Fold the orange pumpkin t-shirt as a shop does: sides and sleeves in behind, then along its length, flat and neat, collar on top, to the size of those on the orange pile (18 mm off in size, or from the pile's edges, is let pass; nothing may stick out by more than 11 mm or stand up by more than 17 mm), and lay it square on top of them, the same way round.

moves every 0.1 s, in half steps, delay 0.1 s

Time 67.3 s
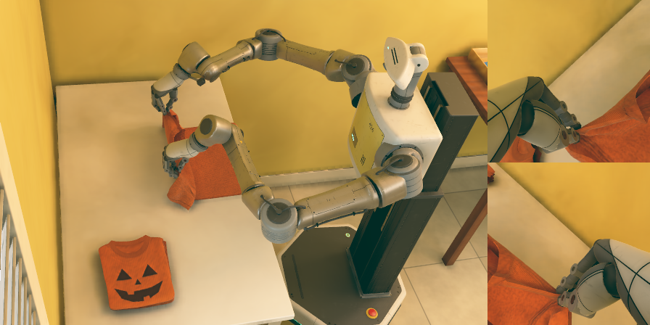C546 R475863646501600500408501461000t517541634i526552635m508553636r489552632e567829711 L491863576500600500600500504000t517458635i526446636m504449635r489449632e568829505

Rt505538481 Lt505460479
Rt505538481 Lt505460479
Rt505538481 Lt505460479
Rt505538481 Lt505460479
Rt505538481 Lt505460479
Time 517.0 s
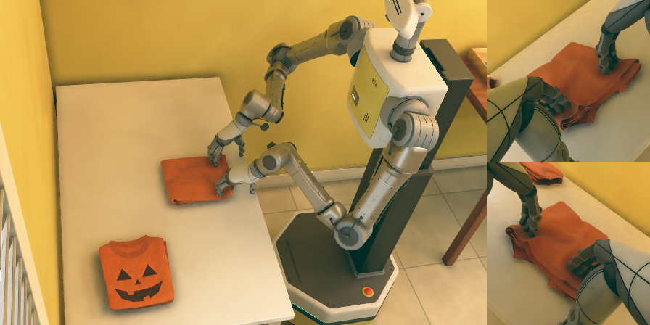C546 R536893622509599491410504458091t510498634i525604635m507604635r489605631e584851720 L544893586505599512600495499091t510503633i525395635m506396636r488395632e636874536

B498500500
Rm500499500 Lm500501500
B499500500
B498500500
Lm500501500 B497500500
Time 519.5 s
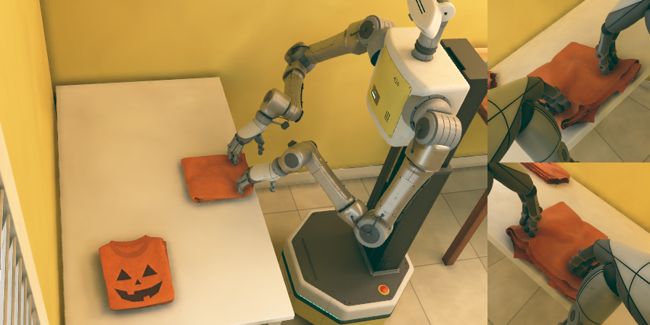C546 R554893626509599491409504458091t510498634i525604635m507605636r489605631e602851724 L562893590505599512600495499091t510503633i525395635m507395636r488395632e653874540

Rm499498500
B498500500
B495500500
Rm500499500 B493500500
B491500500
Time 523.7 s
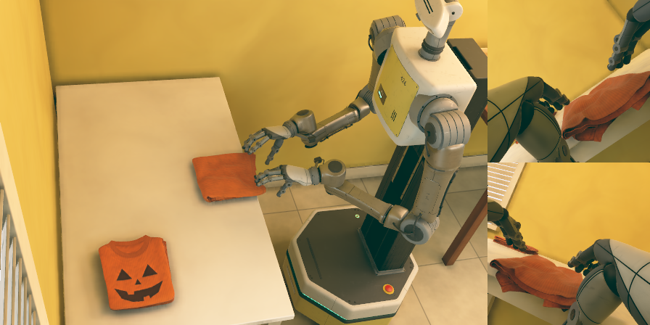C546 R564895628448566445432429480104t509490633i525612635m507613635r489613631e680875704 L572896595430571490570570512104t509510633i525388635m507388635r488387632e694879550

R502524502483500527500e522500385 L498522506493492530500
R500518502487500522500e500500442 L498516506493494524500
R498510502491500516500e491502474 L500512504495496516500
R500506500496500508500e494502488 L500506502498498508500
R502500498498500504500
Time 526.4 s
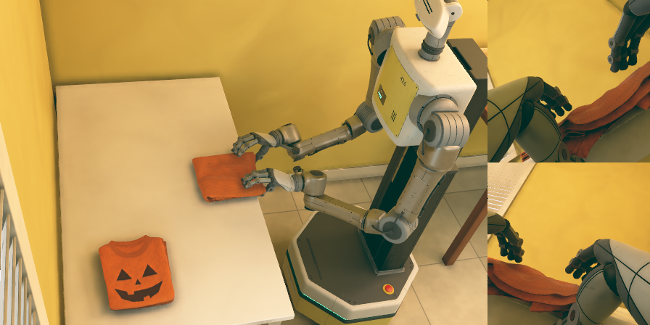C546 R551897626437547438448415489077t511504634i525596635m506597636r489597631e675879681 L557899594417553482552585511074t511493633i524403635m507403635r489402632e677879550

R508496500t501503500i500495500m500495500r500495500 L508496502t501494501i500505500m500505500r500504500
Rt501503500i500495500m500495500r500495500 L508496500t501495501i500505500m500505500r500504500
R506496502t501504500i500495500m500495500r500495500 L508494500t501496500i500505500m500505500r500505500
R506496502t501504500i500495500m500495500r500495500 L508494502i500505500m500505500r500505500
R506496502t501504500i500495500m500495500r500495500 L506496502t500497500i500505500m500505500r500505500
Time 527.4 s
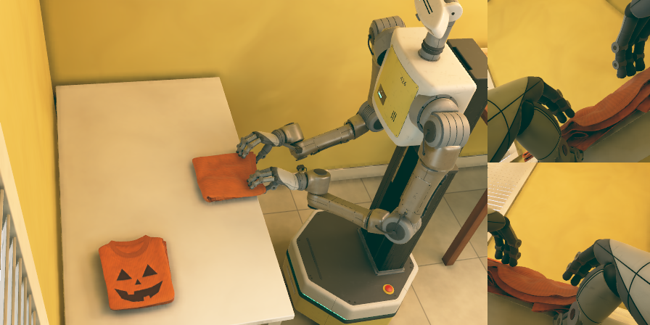C546 R553896626437547438448415489050t513515634i525580635m506581636r489582631e677879682 L560897595417553482552585511045t514480634i524419635m506419635r489416632e679879549

R506496500t501505500i500495500m500494500r500495500 L504494502t501497500i500505500m500505500r500506500
R504496500t501505500i500495500m500494500r500495500 L504494500t501497500i500505500m500505500r500506500
R504496500t501505500i500495500m500494500r500495500 L506496500t501496500i500505500m500505500r500506500
R506496502t501505500i500495500m500494500r500495500 L506496500i500505500m500505500r500506500
R506496502t501505500i500495500m500494499r500495500 L504494502t501497500i500505500m500505500r500506500
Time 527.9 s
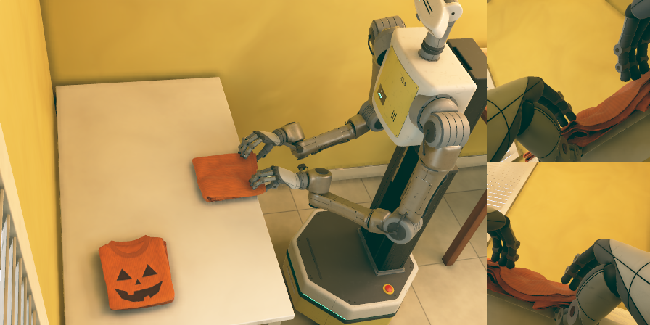C546 R554896626437547438448415489034t514522634i525572635m506571636r489574631e678878682 L561896595417553482552585511033t514476634i524427635m506427635r489425632e681879549

R506496502t501505500i500495500m500494499r500495500 L504494502t501497500i500505500m500505500r500506500
R504496500t501505500i500495500m500495500r500495500 L504496500t501496500i500505500m500505500r500506500
R504496500t501505500i500495500m500496500r500495500 L504496500i500505500m500505500r500506500
R504496500t501505500i500495500m500495500r500495500 L504496500t501496501i500505500m500505500r500506500
Rt501505500i500495500m500495500r500495500 L502496500t501496501i500505500m500505500r500506500
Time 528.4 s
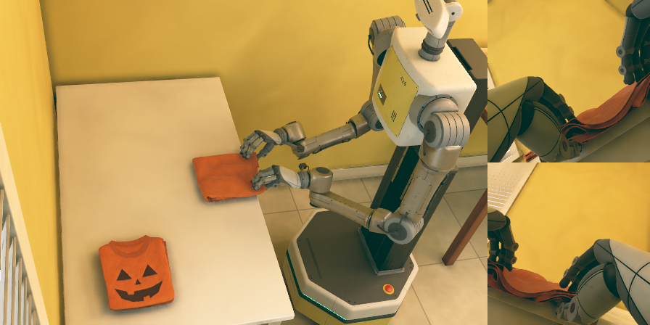C546 R555895627437547438448415489018t515529634i525565635m506563635r489566631e679878682 L562895595417553482552585511020t515471634i524435636m506435635r489435632e681879550

R502496500t501505500i500495500m500495500r500495500 L502496500t501495500i500506500m500505500r500506500
R502496500t501505500i500494500m500495500r500495500 L502496500t501494500i500506500m500505500r500506499
R502494500t501505500i500494500m500494500r500495500 L502496500t501494500i500506500m500505500r500506499
Rt501505500i500494499m500494499r500494500 L502494500t501494500i500506499m500506500r500506500
R504496500t501506500i500494499m500493499r500494500 Lt501493499i500507498m500506499r500505500
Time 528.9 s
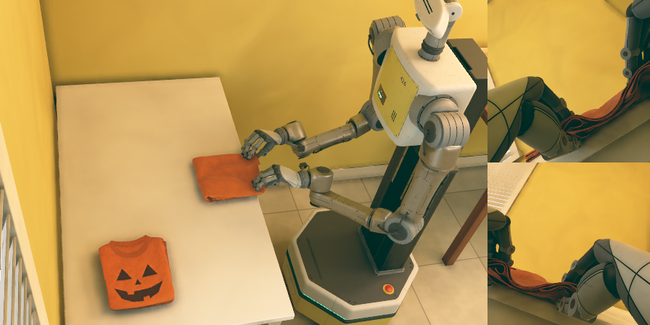C546 R555894627437547438448415489006t516535635i525557636m506557637r489558632e679878683 L562895595417553482552585511007t516465635i525443636m506442636r489444631e682879550

Rt501504499i499497499m500496498r500495500 Lt501492499m500507499
Rt502519494i497490496m500492496 Lt502482495i498509497m500506497
Rt504533487i495482492m499487493 Lt504468487i495516493m499510494
Rt506542480i494477489m498484491 Lt506457479i493523488m498514491
Rt505541480 Lt506458479i495524488
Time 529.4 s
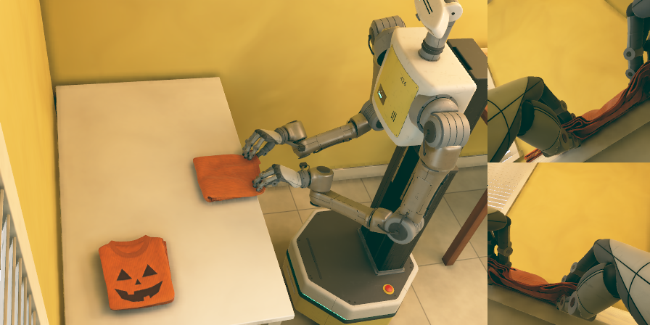C546 R556894627437547438448415489003t516536635i525554636m507556637r489553632e680878683 L562894595417553482552585511003t516463635i524445636m507444637r489448632e682879550

Rt505540480 Lt505459480
Rt505541480m495483491 Lt505460480m504513493
Rt505541480i493478489 Lt505461480
Rt506541480 Lt505461480
Rt506542480 Lt505461481
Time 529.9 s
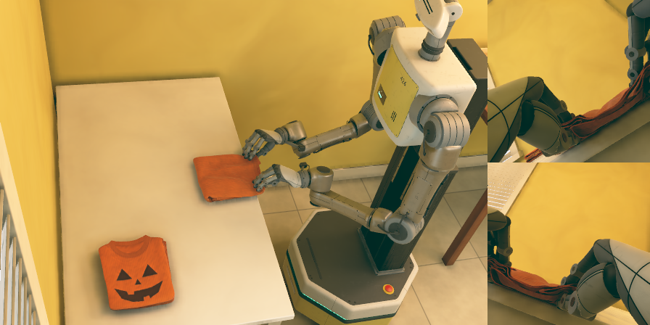C546 R556894627437547438448415489002t516537635i525553635m509557638r489552632e680878683 L562894595417553482552585511000t517461635i525445636m506444636r489449631e682879550

Rt506542480 Lt505461480
Rt506542480 Lt505461480
Rt506542480 Lt505461480
Rt506542480 Lt505461480
Rt506542480 Lt505461480
Rt506542480 Lt505461480
Rt506542480 Lt505461480
Rt506542480 Lt505461480
Rt506542480 Lt505461480
Rt506542480 Lt505461480
Rt506542480 Lt505461480
Rt506542480 Lt505461480
Rt506542480 Lt505461480
Rt506542480 Lt505461480
Rt506542480 Lt505461480
Rt506542480 Lt505461480
Rt506542480 Lt505461480
Rt506542480 Lt505461480
Rt506542480 Lt505461480
Rt506542480 Lt505461480
Rt506542480 Lt505461480
Rt506542480 Lt505461480
Rt506542480 Lt505461480
Rt506542480 Lt505461480
Rt506542480 Lt505461480
Rt506542480 Lt505461480
Rt506542480 Lt505461480
Rt506542480 Lt505461480
Rt506542480 Lt505461480
Rt506542480 Lt505461480
Rt506542480 Lt505461480
Rt506542480 Lt505461480
Rt506542480 Lt505461480
Rt506542480 Lt505461480
Rt506542480 Lt505461480
Rt506542480 Lt505461480
Rt506542480 Lt505461480
Rt506542480 Lt505461480
Rt506542480 Lt505461480
Rt506542480 Lt505461480
Rt506542480 Lt505461480
Rt506542480 Lt505461480
Rt506542480 Lt505461480
Rt506542480 Lt505461480
Rt506542480 Lt505461480
Rt506542480 Lt505461480
Rt506542480 Lt505461480
Rt506542480 Lt505461480
Rt506542480 L502498500t505461480
R498488500500500496500t506542480 L500488500502500496500t505461480
R496474500502500490500t506542480 L496474500502500490500t505461480
R490458498505500484500t506542480 L492458498503500484500t505461480
R486446497505500480500t506542480 L486444495505500480500t505461480e509504530
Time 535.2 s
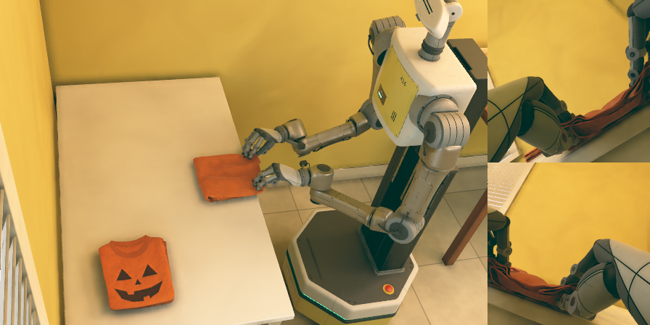C546 R555892627439550438445417488002t516537635i526552635m508557638r489552632e679878686 L562892595419556482554583512000t517461635i525445636m507444636r489448631e683879551

R482440497505500476500t506542480 L482436493505500476500t505461480e485502517
R478438497505500476500t506542480 L480438495505500476500t505461480e458498500
R476440497507500476500t506542480 L476440495505500476500t505461480e434494486
R474442495507500476500t506542480 L474442493505500474500t505461480e419490477
R472444493505500476500t506542480 L472444493505500474500t505461480e405482470
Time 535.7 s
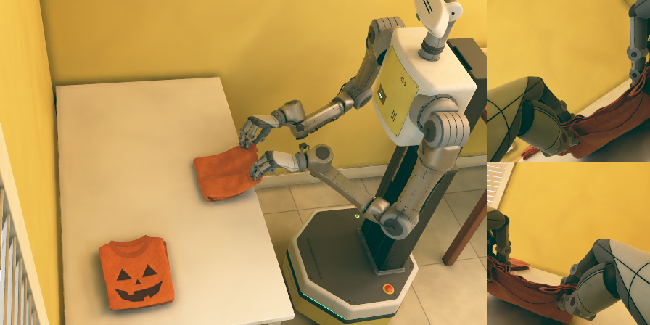C546 R550878626451564441429431484002t516536635i526552635m508557638r489552632e660875712 L557877594432572486570569516000t517461635i525445636m507444636r489448631e676879553

R470442493505500474500t506542480 L470442491505500474500t505461480e395474468
R466444493507500474500t506542480 L468444491505500474500t505461480e389466468
R464446493507500474500t506543480 L464446489505500474500t505461480e385458468
R462448493507500474500t506543480 L462448489505500474500t505461480e389452474
R462450491507500476500t506543480 L460450491505500474500t505461480e397448480
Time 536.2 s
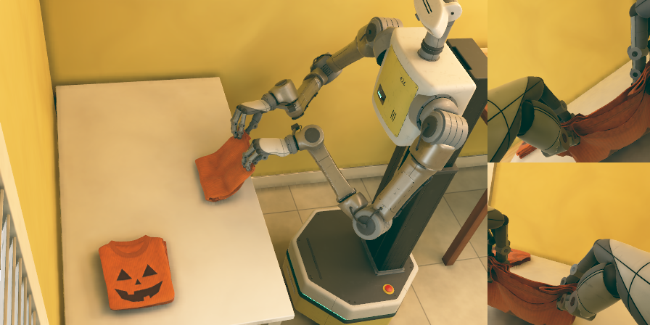C546 R542864624467576444415450482002t516536635i526552635m508557638r489552632e627861728 L549864592451586490584550519000t517461635i525446636m507444636r489448631e650872545

R460452491507500476500t506542479 L460452491505500474500t505461481e403444484
R458456488507500476500t506542479 L458456488505500476500t505461481e414446497
R454456488507500476500t506543479 L454456488505500476500t505460480e424448505
R452458488507500476500t506543479 L452458488507500476500t505460480e422438495
R452458490505500476500t506543479 L452458486505498476500t505460480e426436493
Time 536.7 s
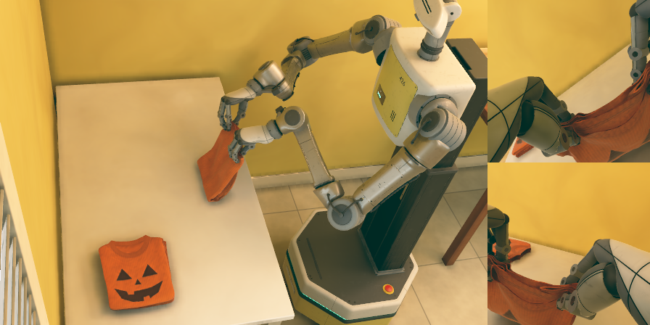C546 R531853622485585449406472480001t516537635i526552635m508556637r489552632e602845728 L538853590472596494594529520000t517461635i525446636m507444636r489448631e626858542

R452458488505500478500t506543479 L453458484505498478500t505460480e434440504
R456462488505500480500t506543479 L456462488505500480500t505460480e442442502
R462466491505500482500t506543479 L460466491505500482500t505460480e446438490
R470472491505500486500t506543479 L468472491505500486500t505460480e458448490
R478478493502500490500t506543479 L478478491502500490500t505460480
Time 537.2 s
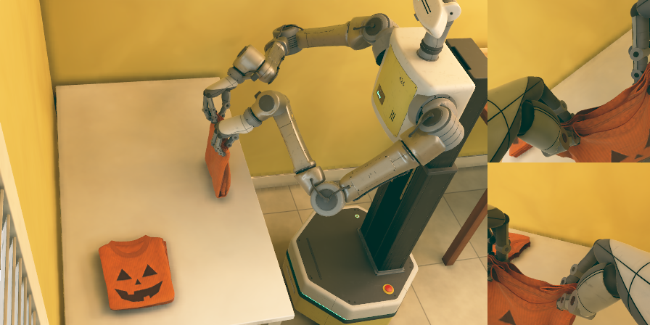C546 R519844619503588452403492479001t516536635i526552635m508556637r489552632e585829723 L526844587492600498597508522000t517461635i525446636m507444636r489448631e609842541

R490486496t506543479 L490486494t505460480
R498492498t506543479 Lt505460480
R502496500502500500500t506543479 Lt505460480
Rt506543479 Lt505460480
R502498498t506543479 Lt505460480
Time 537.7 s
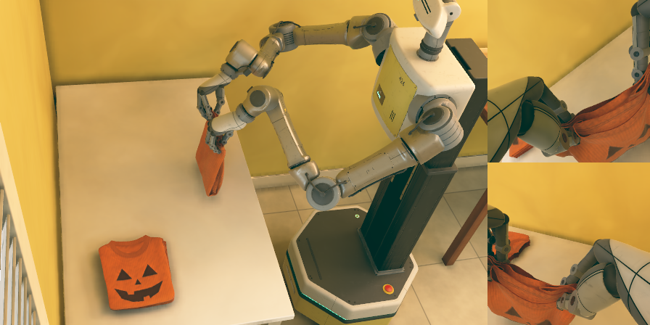C546 R516841619507588454402497479001t516536635i526552635m508556637r489552632e581825721 L523841586497600499598503522000t517461635i525446636m507444636r489448631e605838541

Rt506543479 Lt505460480
Rt506543479 Lt505460480
Rt506543479 Lt505460480
R504498498t506543479 L504496498t505460480
Rt506543479 Lt505460480
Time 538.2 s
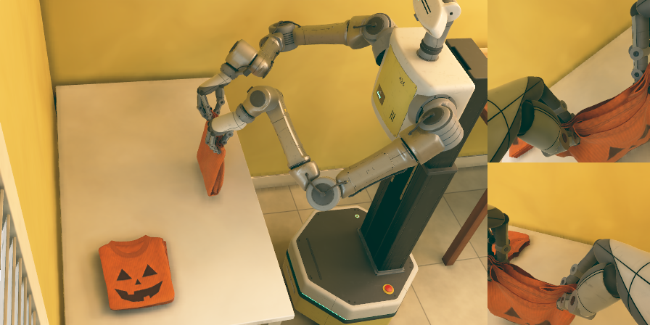C546 R516841619507588454402497479001t516536635i526552635m508556637r489552632e581825721 L523841586497600499598504522000t517461635i525446636m507444636r489448631e605838541

Rt506543479 Lt505460480
Rt506543479 Lt505460480
Rt506543479 Lt505460480
R502496498t506543479 Lt505460480
R502488498t506543479e500496494 L502488498t505460480e500488500
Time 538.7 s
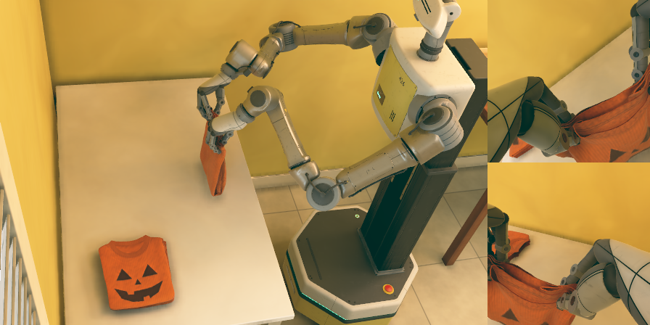C546 R516841619507588454402497479001t516537635i526552635m508556637r489552632e581825721 L523841586497600499598504522000t517461635i525446636m507444636r489448631e605838541

R504472498t506543479e500480494 L502474498t505460480e500474500
R504456498t506543479e498462496 L504458498t505460480e498458500
R504446500t506543479e496452498 L504446500t505460480e496452502
R502444500t506543479e496452498 L504444500t505460480e494450502
R502450498t506543479e496456496 L502450498t505460480e496454502
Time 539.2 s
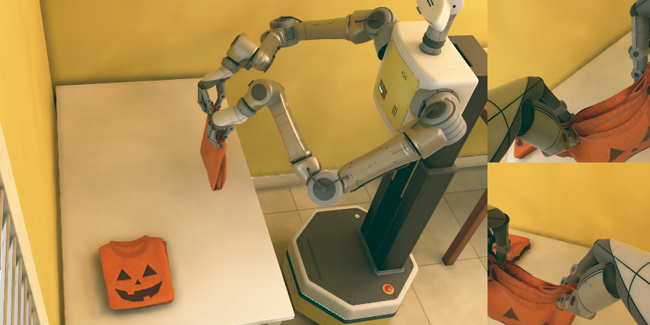C546 R516833619507588454402497479001t516537635i526552635m508556637r489552632e581818721 L523833586496600499598504522000t517461635i525446636m507444636r489448631e605830541

R502456498t506543479e498458496 L502456498t505460480e498456500
R502458498t506543479e498460496 L502458498t505460480e500456500
R502456498t506543479e500458498 L504456498t505460480e500456500
R504464498t506543479e502462498 L504464498t505460480e504460498
R504480500t506543479e502476498 L504480498t505460480e504474498
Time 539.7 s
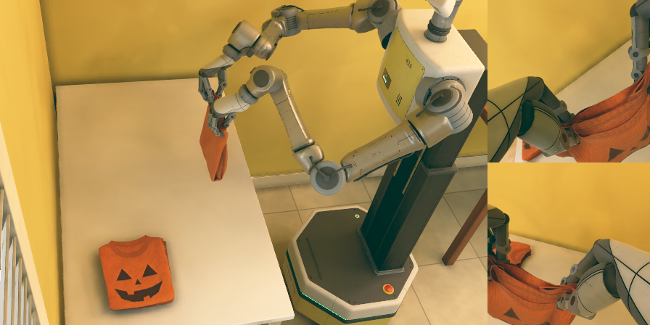C546 R516821619507588454402497479001t516537635i526552635m508556637r489552632e581807720 L523821586497600499598504522000t517461635i525446636m507444636r489448631e605819541

Rt506543479 Lt505460480
Rt506543479 Lt505460480
Rt506543479 Lt505460480
Rt506543479 Lt505460480
Rt506543479 Lt505460480
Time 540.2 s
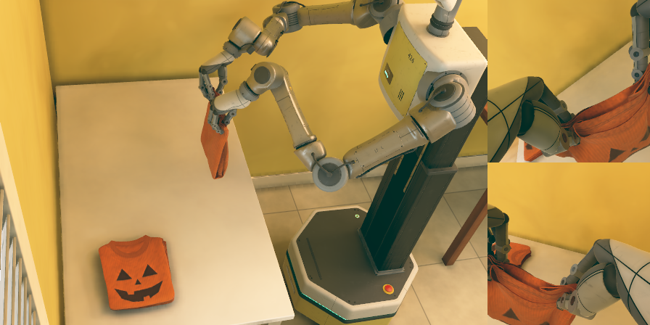C546 R516820619507588454402497479001t516537635i526552635m508556637r489552632e581804721 L523819586497600499598504522000t517461635i525446636m507444636r489448631e605816541

Rt506543479 Lt505460480
Rt506543479 Lt505460480
Rt506543479 Lt505460480
Rt506543479 Lt505460480
Rt506543479 Lt505460480
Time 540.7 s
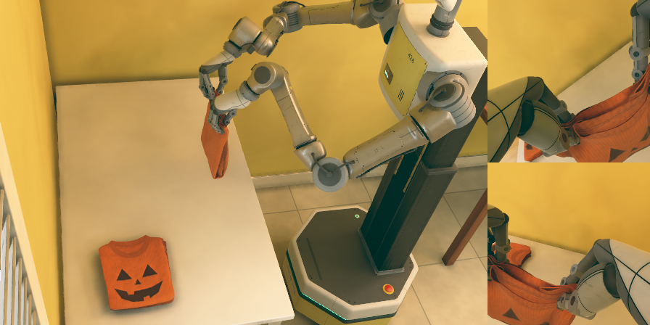C546 R516819619507588454402497479001t516537635i526552635m508556637r489552632e581804721 L523819586496600499598504522000t517461635i525446636m507444636r489448631e605816541

Rt506543479 Lt505460480
Rt506543479 Lt505460480
Rt506543479 Lt505460480
Rt506543479 Lt505460480
Rt506543479 Lt505460480
Rt506543479 Lt505460480
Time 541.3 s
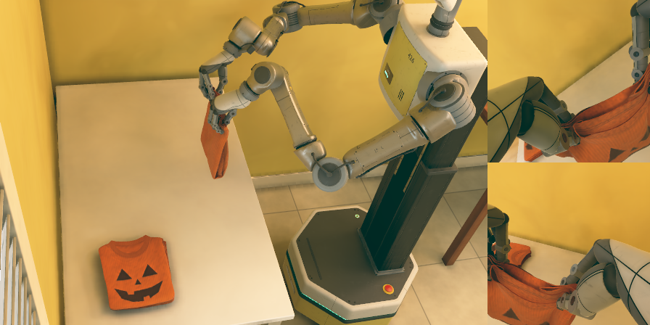C546 R516819619507588454402497479001t516537635i526552635m508556637r489552632e581804721 L523819586496600499598504522000t517461635i525446636m507444636r489448631e605816541

Rt506543479 Lt505460480
Rt506543479 Lt505460480
Rt506543479 Lt505460480
Rt506543479 Lt505460480
Rt506543479 Lt505460480
Rt506543479 Lt505460480
Rt506543479 Lt505460480
Rt506543479 Lt505460480
Rt506543479 Lt505460480
Rt506543479 Lt505460480
Rt506543479 Lt505460480
Rt506543479 Lt505460480
Rt506543479 Lt505460480
Rt506543479 Lt505460480
Rt506543479 Lt505460480
Rt506543479 Lt505460480
Rt506543479 Lt505460480
Rt506543479 Lt505460480
Rt506543479 Lt505460480
Rt506543479 Lt505460480
Rt506543479 Lt505460480
Rt506543479 Lt505460480
Rt506543479 Lt505460480
Rt506543479 Lt505460480
Rt506543479 Lt505460480
Rt506543479 Lt505460480
Rt506543479 Lt505460480
Rt506543479 Lt505460480
Rt506543479 Lt505460480
Rt506543479 Lt505460480
Rt506543479 Lt505460480
Rt506543479 Lt505460480
Rt506543479 Lt505460480
Rt506543479 Lt505460480
Rt506543479 Lt505460480
Rt506543479 Lt505460480
Rt506543479 Lt505460480
Rt506543479 Lt505460480
Rt506543479 Lt505460480
Rt506543479 Lt505460480
Rt506543479 Lt505460480
Rt506543479 Lt505460480
Rt506543479 Lt505460480
Rt506543479 Lt505460480
Rt506543479 Lt505460480
Rt506543479 Lt505460480
Rt506543479 Lt505460480
Rt506543479 Lt505460480
Rt506543479 Lt505460480
Rt506543479 Lt505460480
Rt506543479 Lt505460480
Rt506543479 Lt505460480
Rt506543479 Lt505460480
Rt506543479 Lt505460480
Rt506543479 Lt505460480
Rt506543479 Lt505460480
Rt506543479 Lt505460480
Rt506543479 Lt505460480
Rt506543479 Lt505460480 B504504498
Rt506543479 Lt505460480 B510511494
R500498494t506543479 Lt505460480 B517519489
Rt506543479 Lt505460480 B524527485
Rt506543479 Lt505460480 B530534482
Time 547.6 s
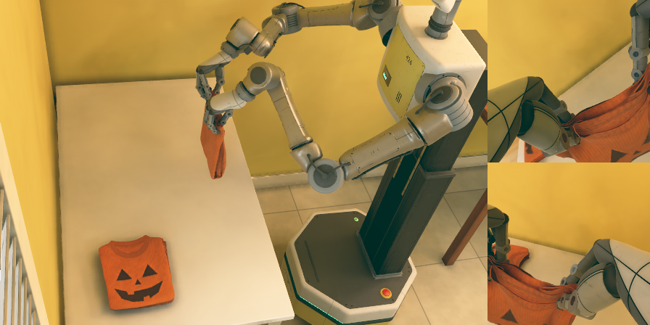C546 R512819617506588454402497481001t516537635i526552635m508556637r489552632e580804717 L519819584496600499598504520000t517461635i525446636m507444636r489448631e601816537

Rt506543479 Lt505460480 B536540478
Rt506543479 Lt505460480 B540544475
Rt506543479 Lt505460480 B543547473
Rt506543479 Lt505460480 B545550472
Rt506543479 Lt505460480 B547551472
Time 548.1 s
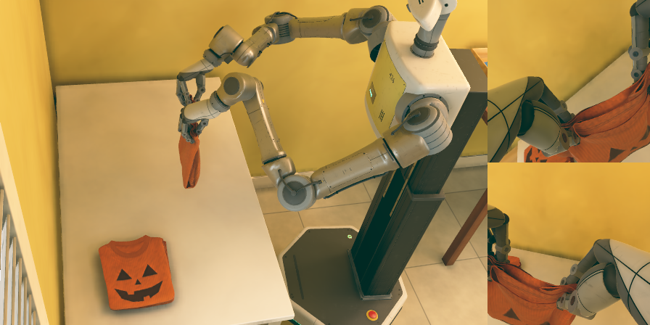C546 R496819606502588453401497489001t516537635i526552635m508556637r489552632e573804701 L500819572496600499599504511000t517461635i525446636m507444636r489448631e580816520

Rt506543479 Lt505460480 B547551472
Rt506543479 Lt505460480 B545549473
Rt506543479 Lt505460480 B543546474
Rt506543479 Lt505460480 B539542476
Rt506543479 Lt505460480 B534538479
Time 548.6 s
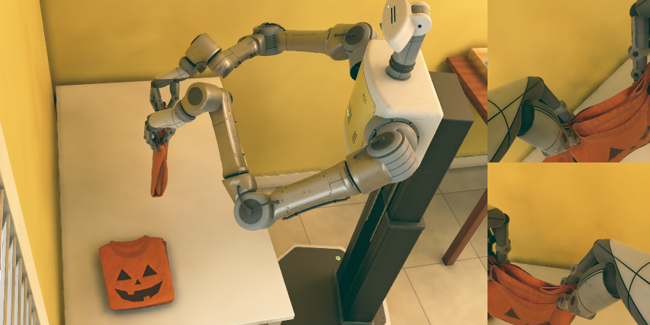C546 R476819595498589454400497499001t516537635i526552635m508556637r489552632e563804683 L476819561497600500600503501000t517461635i525446636m507444636r489448631e551816502

Rt506543479 Lt505460480 B528532482
Rt506543479 Lt505460480 B522524486
Rt506542479 Lt505460480 B515517491
Rt506542479 Lt505460480 B508509496
Rt506543479 Lt505460480
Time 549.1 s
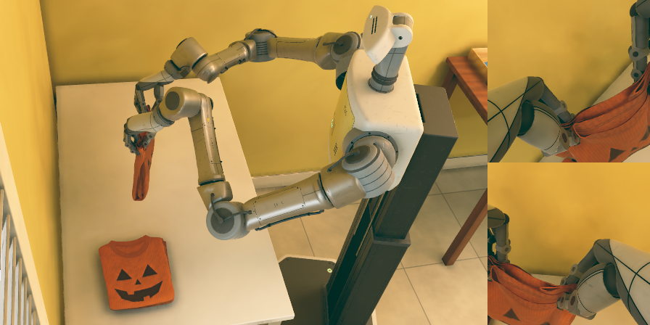C546 R466819590495589454400497504001t516537635i526552635m508556637r489552632e556804673 L464819557497600500600503496000t517461635i525446636m507444636r489448631e533816493

Rt506542479 Lt505460480
Rt506542479 Lt505460480
Rt506542479 Lt505460480
Rt506542479 Lt505460480
Rt506542479 Lt505460480
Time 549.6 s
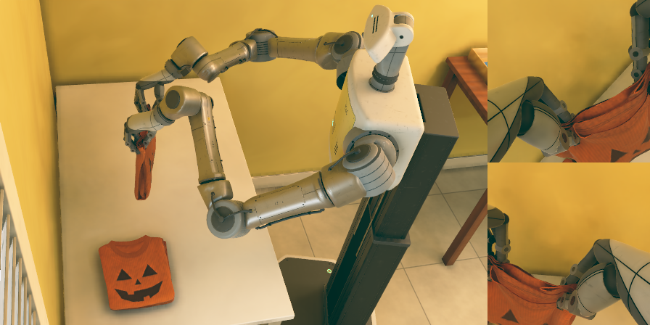C546 R466819591495588454400497505001t516537635i526552635m508556638r489552632e555804672 L464819558496600500600504496000t517461635i525446636m507444636r489448631e532816492

Rt506542479 Lt505460480
Rt506542479 L504496499t505460480
Rt506542479 Lt505460480
Rt506542479 Lt505460480
Rt506542479 Lt505460480
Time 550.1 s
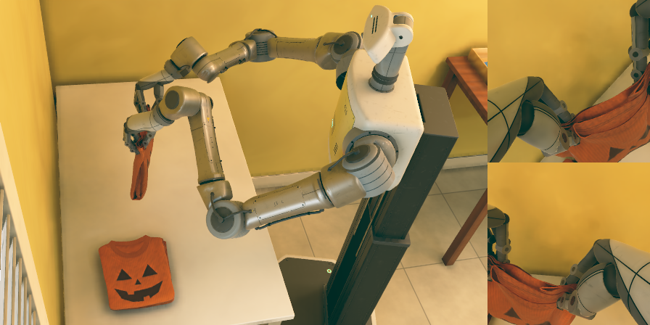C546 R466819591495588454400497505001t516537635i526552635m508556638r489552632e555804672 L464819557496600500600504496000t517461635i525446636m507444636r489448631e532816492

Rt506542479 Lt505460480
Rt506542479 Lt505460480
Rt506542479 Lt505460480
Rt506542479 Lt505460480
Rt506542479 Lt505460480
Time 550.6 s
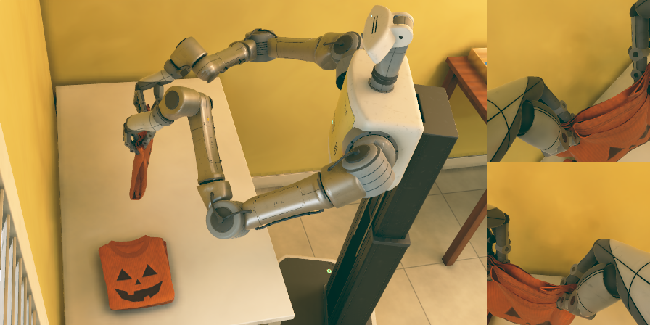C546 R466819591495588454400497505001t516537635i526552635m508556638r489552632e555804672 L464819557496600500600504496000t517461635i525446636m507444636r489448631e532816492

Rt506542479 Lt505460480
Rt506542479 Lt505460480
Rt506542479 Lt505460480
Rt506542479 Lt505460480
Rt506542479 Lt505460480
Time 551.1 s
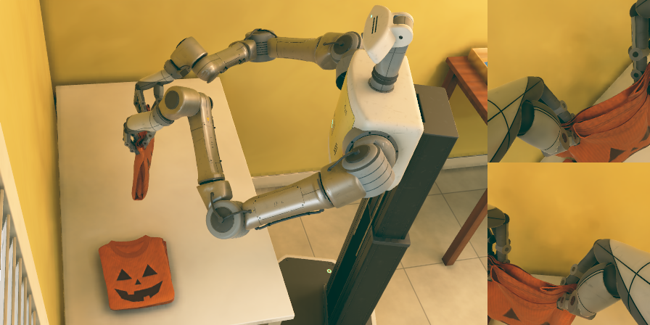C546 R466819591495588454400497505001t516537635i526552635m508556638r489552632e555804672 L464819557496600500600504496000t517461635i525446636m507444636r489448631e532816492

Rt506542479 Lt505460480
R503498495t506542479 L503498495t505460480
R505498487500504500500t506542479 L501498485500504500500t505460480
R510498473500508498500t506542479 L498498474500510498500t505460480
R514498454499514496500t506542479 L494500456499516496500t505460480
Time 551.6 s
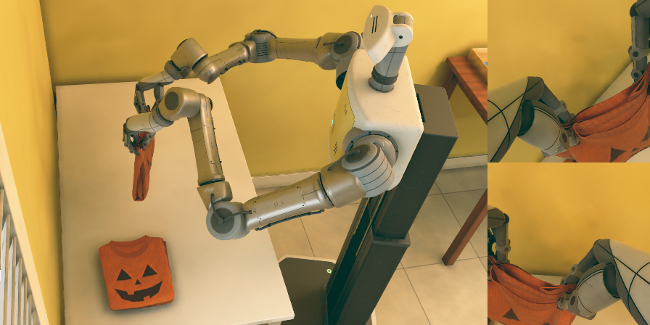C546 R466819589494588454400497506001t516537635i526552635m508556638r489552632e555804671 L464819556497600500600503494000t517461635i525446636m507444636r489448631e532816492

R519500438499518496500t506542479 L491500443499522494500t505460480
R519500432499518496500t506542479 L490500437501524494500t505460480
R520500434499520494500t506542479 L492498438501524494500t505460480
R522500435499520494500t506542479 L493500442499524494500t505460480
R522500435499520494500t506542479 L493500444499524494500t505460480
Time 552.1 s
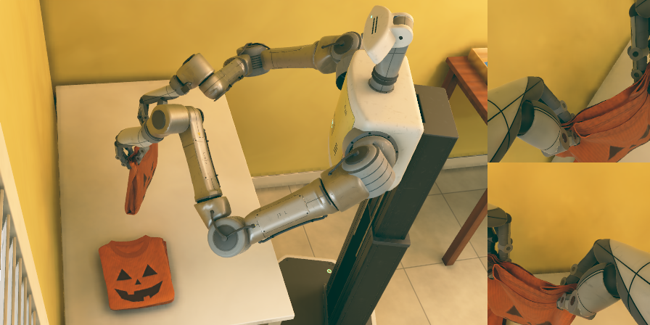C546 R470820574491588453403502523001t516537635i526552635m508556637r489552632e549810660 L461820542502600499597498474000t517461635i525446636m507444636r489448631e533815479

R520500436499518494500t506542479e471510437 L494500446499524494500t505460480
R520502436499520494500t506542479e471506435 L496500446499524494500t505460480
R520502436499520494500t506542479 L496500448499522496500t505460480
R520500436499518494500t506542479 L498500447499522494500t505460480
R521502438499518494500t506542479 L499500449497522495500t505460480
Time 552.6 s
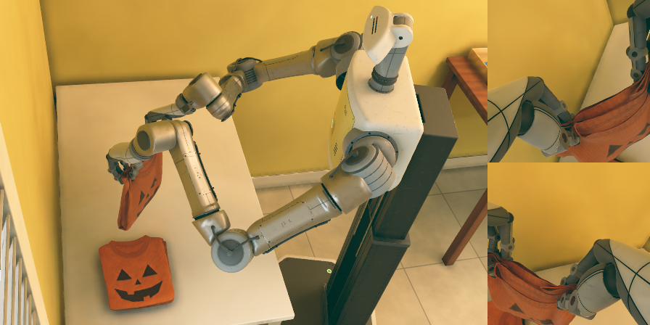C546 R475820557487588454409507540001t516537635i526552635m508556637r489552632e543814643 L460820527506600497589493454000t517461635i525446636m507444636r489448631e535813467

R521502438497518495500t506542479 L497500451495520495500t505460480
R521502438497516495500t506542479 L498502455495520495500t505460480
R521502438497516495500t506542479 L498502455497520495500t505460480
R523502439497518495500t506542479e488494437 L498500457497520495500t505460480
R523500437495518495500t506542479e478476450 L500500457494520493500t505460480
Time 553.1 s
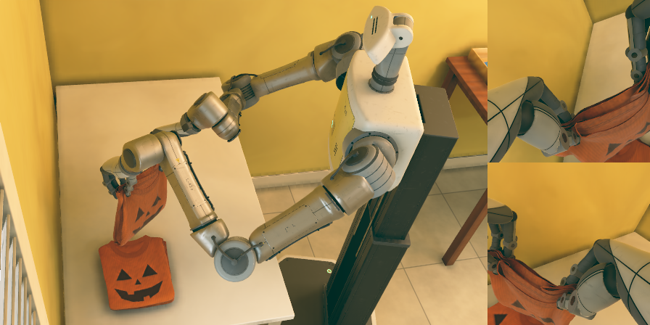C546 R480822540484587454416513553001t516537635i526552635m508556637r489552632e539816624 L459821514510599492578487439000t517461635i525446636m507444636r489448631e536808458

R521500440495516495500t506542479e470462460 L501502459494520493500t505460480
R521502440496516493500t506542479e468454458 L501502459495522495500t505460480
R519502440496516493500t506542479e471452455 L503500458495522495500t505460480
R521502440497518495500t506542479e473450455 L503500458495520495500t505460480
R521502440495516495500t506542479e475450454 L505502458495518495500t505460480
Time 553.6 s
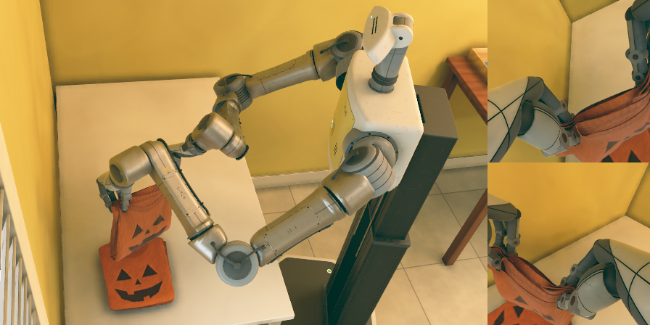C546 R484823523482587453427520565001t516537635i526552635m508556637r489552632e533807611 L459823502513598485564480426000t517461635i525446636m507444636r489448631e536804452

R519502440495514495500t506542479e479450452 L507502459495518495500t505460480
R519502440495514495500t506542479e486456448 L507502459495518495500t505460480
R519502440495514495500t506542479e497474441 L507502459493518497500t505460480
R519502440493514495500t506542479e508494437 L509504459493518497500t505460480
R521504440493514495500t506542479e514500435 L510504461493518495500t505460480
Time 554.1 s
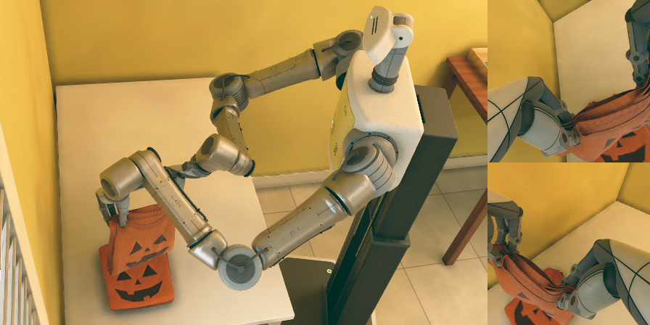C546 R489824506479585452438526574001t516537635i526552635m508556637r489552632e528796597 L460824491513597478550474417000t517461635i525446636m507444636r489448631e537800447

R519504440495512495500t506542479e509480439 L509504459493518495500t505460480
R519504440495512495500t506542479e500458445 L509504459493518497500t505460480
R519504447495512497500t506542479e499456449 L510504463493516497500t505460480
R516502451495512497500t506542479e503462452 L509504467495514497500t505460480
R514500462495508497500t506542479e504468462 L507500476495512497500t505460480
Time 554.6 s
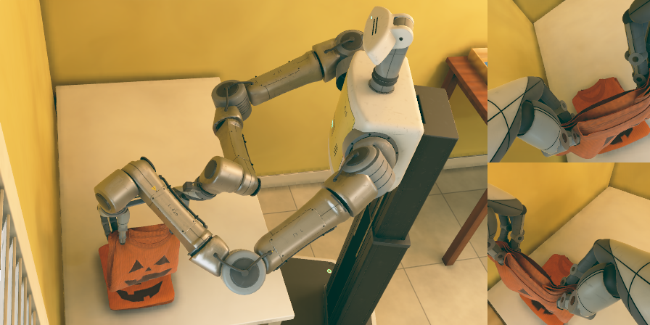C546 R493826490476584451448531579001t516537635i526552635m508556637r489552632e530790581 L461826479512595470536468412000t517461635i525446636m507444636r489448631e538797442

R512500473495506497500t506542479e504478472 L507500484496508499500t505460480
R506500488t506542479e503490485 L505498493498504500500t505460480
Rt506542479 L504498499t505460480
Rt506542479 Lt505460480
R505496503t506542479 Lt505460480
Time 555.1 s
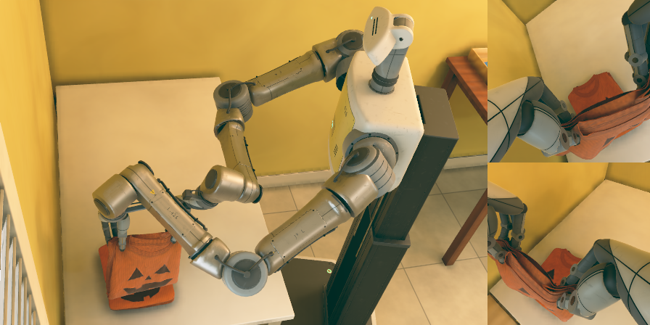C546 R494826485476583450452534581000t516537635i526552635m508556637r489552632e531785575 L462826476511594468531466411000t517461635i525446636m507444636r489448631e539796441

Rt506542479 Lt505460480
Rt506542479 Lt505460480
Rt506542479 Lt505460480
Rt506542479 Lt505460480
Rt506542479 Lt505460480
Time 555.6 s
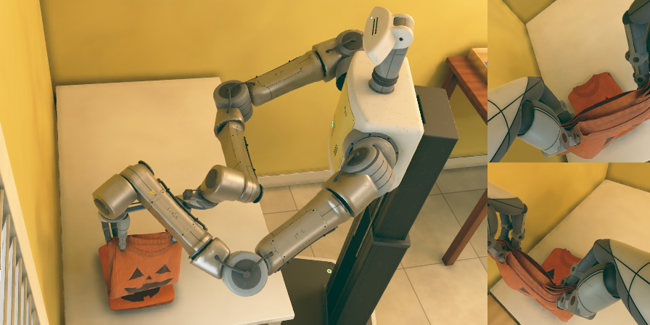C546 R494826485476583450451534581000t516537635i526552635m508556637r489552632e531785575 L462826476511594468531466411000t517461635i525446636m507444636r489448631e539796441

Rt506542479 Lt505460480
R503498503t506542479 L503496503t505460480
R501498506t506542479 L503496505t505460480
Rt506542479 Lt505460480
R503496505t506542479 Lt505460480
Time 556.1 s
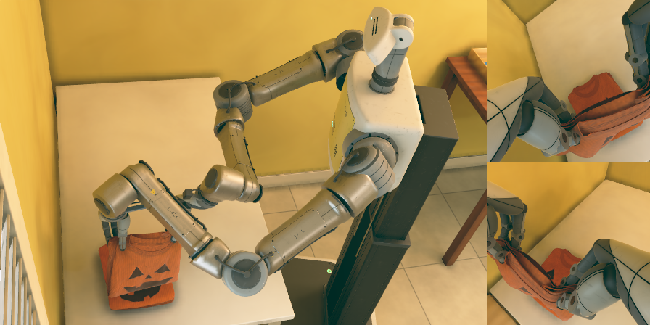C546 R494826485476583450451534581000t516537635i526552635m508556637r489552632e531786576 L462826476511594468531466411000t517461635i525446636m507444636r489448631e539796441

Rt506542479 L503496503t505460480
Rt506542479 Lt505460480
Rt506542479 Lt505460480
Rt506542479 Lt505460480
Rt506542479 Lt505460480
Rt506542479 Lt505460480
Rt506542479 Lt505460480
Rt506542479 Lt505460480
Rt506542479 Lt505460480
Rt506542479 Lt505460480
Rt506542479 Lt505460480
Rt506542479 Lt505460480
Rt506542479 Lt505460480
Rt506542479 Lt505460480
Rt506542479 Lt505460480
Rt506542479 Lt505460480
Rt506542479 Lt505460480
R502498502t506542479 L502498502t505460480
R504502499t506542479e501494494 L504500499t505460480
R505506497t506542479e499488496 L505504497t505460480
